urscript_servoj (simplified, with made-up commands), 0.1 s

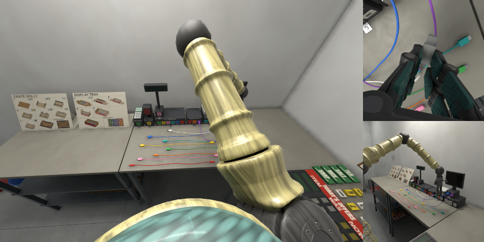R joints 119 4 -54 105 66 -47 -19, 570 -679 158, 2 -5 -100, -95 -31 0, 15. Torso joints 728. Base. Head -27 42. Camera 125 -39 763, 66 -34 -67, -46 -89 0
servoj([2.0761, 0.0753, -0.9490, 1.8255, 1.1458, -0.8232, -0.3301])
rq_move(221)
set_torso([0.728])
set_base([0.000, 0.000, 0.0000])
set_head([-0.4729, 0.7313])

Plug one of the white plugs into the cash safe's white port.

servoj([2.1125, 0.1672, -0.9552, 1.8337, 1.1219, -0.7832, -0.5694])
rq_move(238)
set_torso([0.727])
set_base([0.000, 0.000, -0.0002])
